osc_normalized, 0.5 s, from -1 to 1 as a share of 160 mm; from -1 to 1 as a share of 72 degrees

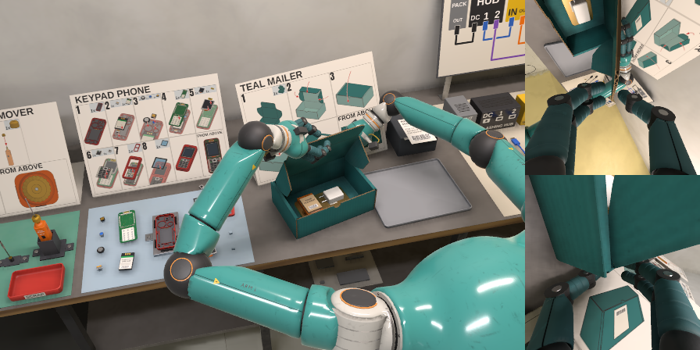R 672 -30 58, -2 82 -57, -1 57 82, 24, tips 0 -21 145, 12 20 146, -12 20 146. L 539 78 277, 31 -78 -54, 88 2 48, 17, tips 0 16 146, 12 -18 146, -12 -17 146. Base. Camera -320 522 1096, 68 -23 -69, -38 -92 -6

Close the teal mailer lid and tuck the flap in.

[0.000, 0.000, 0.000, 0.000, 0.000, 0.000, 0.61, 0.000, 0.000, 0.000, 0.000, 0.000, 0.000, 0.000, 0.000, 0.000, 0.072, -0.003, -0.130, 0.000, 0.000, 0.000, 1.00, 0.000, -0.047, 0.000, 0.000, 0.039, 0.000, 0.000, 0.045, 0.001, 0.000, 0.000, 0.000]
